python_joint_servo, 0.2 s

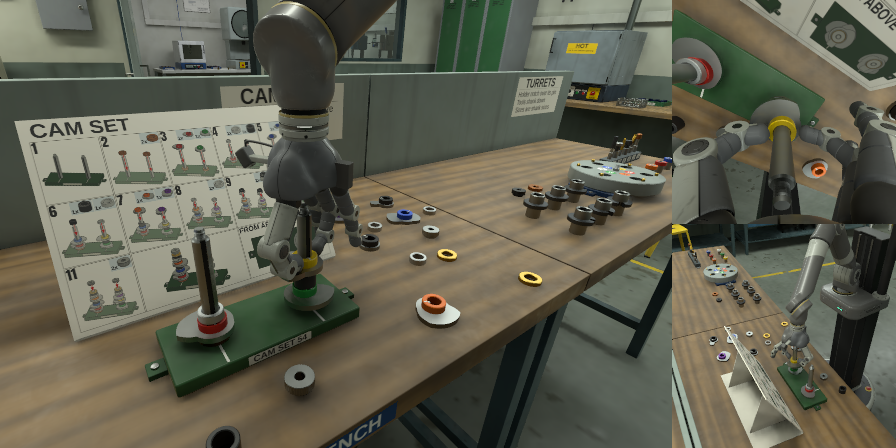R joints -15 32 13 101 -25 56 90, 561 232 91, 1 -1 -100, 32 -95 2, 35, tips 0 -30 157, 30 94 176, 0 29 161, -30 100 175. Torso joints 769. Camera 206 516 362, 65 -63 -43, -68 -73 3
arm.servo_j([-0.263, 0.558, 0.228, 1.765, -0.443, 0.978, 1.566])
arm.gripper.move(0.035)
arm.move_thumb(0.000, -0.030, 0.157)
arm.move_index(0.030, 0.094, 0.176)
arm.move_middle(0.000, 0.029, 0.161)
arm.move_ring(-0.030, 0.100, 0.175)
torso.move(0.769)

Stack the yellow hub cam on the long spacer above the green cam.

arm.servo_j([-0.264, 0.562, 0.226, 1.773, -0.439, 0.959, 1.574])
arm.gripper.move(0.020)
arm.move_thumb(0.000, -0.018, 0.153)
arm.move_middle(0.000, 0.005, 0.149)
arm.move_ring(-0.030, 0.099, 0.175)
